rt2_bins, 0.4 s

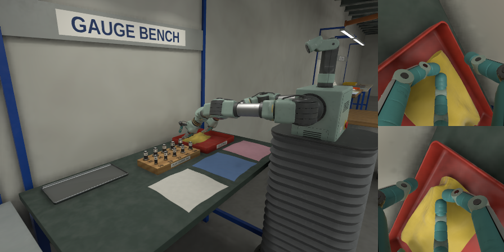R 782 -94 908, 67 0 -74, -74 0 -67, 28, tips 0 -45 147, 9 5 147, -9 5 147. L 790 108 910, 67 0 -74, 74 0 67, 28, tips 0 45 147, 9 -5 147, -9 -5 147. Base. Camera -192 1156 1372, 64 -72 -26, -75 -67 0

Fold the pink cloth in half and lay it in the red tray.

0 129 128 146 127 133 128 206 128 128 128 128 128 128 128 128 128 126 128 145 127 134 128 206 128 128 128 128 128 128 128 128 128 128 128 128
